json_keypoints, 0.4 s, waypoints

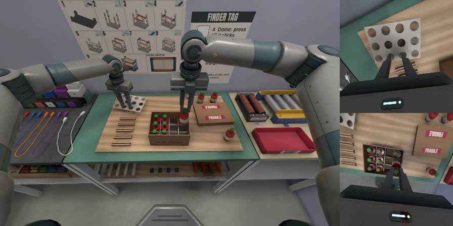R 527 -66 204, 0 0 -100, 0 -100 0, 19. L 701 266 60, 1 0 -100, -22 -98 0, 38. Base. Head 0 48. Camera 136 1 612, 67 0 -74, 0 -100 0
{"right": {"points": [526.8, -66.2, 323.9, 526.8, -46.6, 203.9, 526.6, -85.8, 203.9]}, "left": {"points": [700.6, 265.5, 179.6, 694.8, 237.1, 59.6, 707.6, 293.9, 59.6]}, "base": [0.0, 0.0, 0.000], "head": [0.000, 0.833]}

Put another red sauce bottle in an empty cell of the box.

{"right": {"points": [527.1, -67.5, 278.8, 527.2, -50.9, 158.8, 527.0, -84.2, 158.8]}, "left": {"points": [700.6, 265.6, 179.7, 694.8, 237.2, 59.6, 707.6, 294.0, 59.7]}}
